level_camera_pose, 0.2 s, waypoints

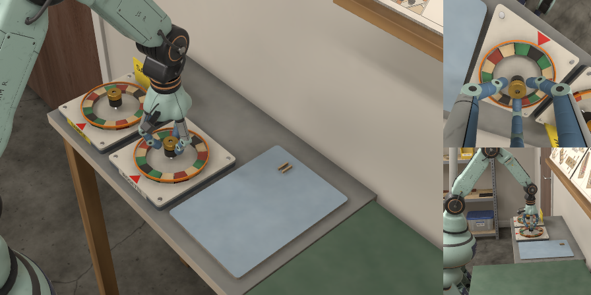R -111 935 991, 0 100 0, -64 0 77, 37, tips 0 -27 147, 23 13 146, -23 13 147. Base. Camera 1002, 0 69 72, 100 1 0
R472734498500600500436500577037t500500500i500500500m500500500 B500500500

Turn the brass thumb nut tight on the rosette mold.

R472734498500600501400500493024t500507499i495497500m505497500
